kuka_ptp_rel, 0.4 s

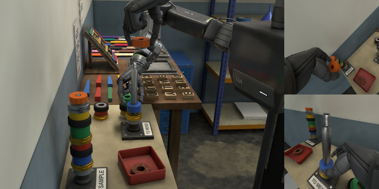R joints 115 57 -120 127 -123 35 -78, 489 -98 959, 0 59 -81, 100 -1 0, 28, tips 11 11 104, 12 65 105, 5 38 53, -9 36 47, -18 35 42. L joints 136 35 -107 86 108 -71 30, 549 119 1194, 0 0 -100, -93 36 0, 20, tips 15 -16 104, 12 -60 105, 5 -37 53, -8 -36 47, -18 -35 42. Torso joints 642. Base. Camera 782 724 1346, -34 -86 -39, -93 36 3

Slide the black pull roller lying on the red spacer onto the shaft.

R: PTP_REL {A1 -0.67, A2 5.27, A3 -3.30, A4 -10.28, A5 17.35, A6 -6.79, A7 -25.55}
R: GRIP(41.2)
R: SET_thumb({thumb_x 0.9, thumb_y -9.0, thumb_z 0.0})
R: SET_index({index_x 0.4, index_y 9.4, index_z 0.0})
R: SET_middle({middle_x 0.0, middle_y -1.7, middle_z 6.8})
R: SET_ring({ring_x 0.2, ring_y -1.2, ring_z 4.3})
R: SET_little({little_x 0.1, little_y -1.7, little_z 4.4})
L: PTP_REL {A1 -0.06, A2 0.05, A3 -0.03, A4 0.02, A5 -0.03, A6 0.06, A7 -0.03}
L: GRIP(4.9)
